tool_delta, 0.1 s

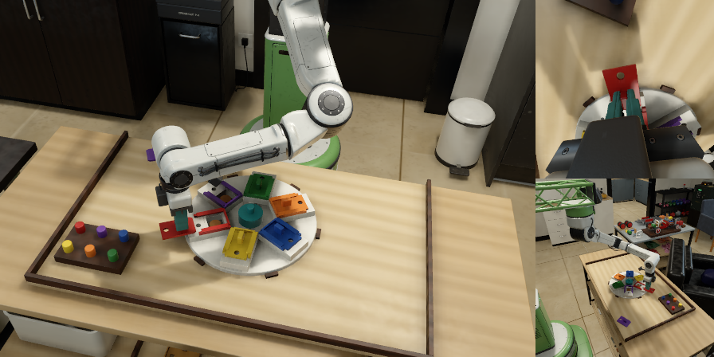R -179 920 851, 0 100 0, -30 0 95, 11. Base. Camera 986, 2 67 74, 100 -3 0

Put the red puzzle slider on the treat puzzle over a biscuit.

R494500502500500500489 B500500500
